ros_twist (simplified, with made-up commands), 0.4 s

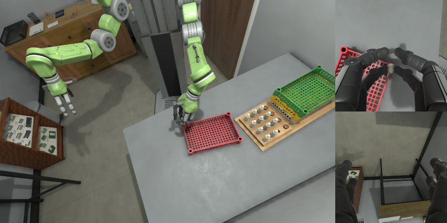R 468 -455 232, 25 -16 -96, 85 51 13, 126, tips 18 -74 147, 18 74 147, -18 74 147, -18 -74 147. L 549 117 141, 25 -44 -86, -87 -50 0, 7, tips 18 12 147, 18 -11 146, -18 -12 147, -18 12 147. Base. Camera 882 189 807, -49 -17 -86, -2 98 -18

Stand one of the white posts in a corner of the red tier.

right_twist: {linear: {x: -0.001, y: 0.000, z: 0.001}, angular: {x: 0.00, y: 0.00, z: 0.00}}
right_gripper: {position: 0.126}
right_thumb: {thumb_x: 0.000, thumb_y: 0.000, thumb_z: 0.000}
right_index: {index_x: 0.000, index_y: 0.000, index_z: 0.000}
right_middle: {middle_x: 0.000, middle_y: 0.000, middle_z: 0.000}
right_ring: {ring_x: 0.000, ring_y: 0.000, ring_z: 0.000}
left_twist: {linear: {x: -0.001, y: -0.003, z: -0.052}, angular: {x: 0.00, y: 0.00, z: 0.00}}
left_gripper: {position: 0.007}
left_thumb: {thumb_x: 0.000, thumb_y: 0.000, thumb_z: 0.000}
left_index: {index_x: 0.000, index_y: 0.000, index_z: 0.000}
left_middle: {middle_x: 0.000, middle_y: 0.000, middle_z: 0.000}
left_ring: {ring_x: 0.000, ring_y: 0.000, ring_z: 0.000}
cmd_vel: {linear: {x: 0.000, y: 0.000}, angular: {z: 0.000}}
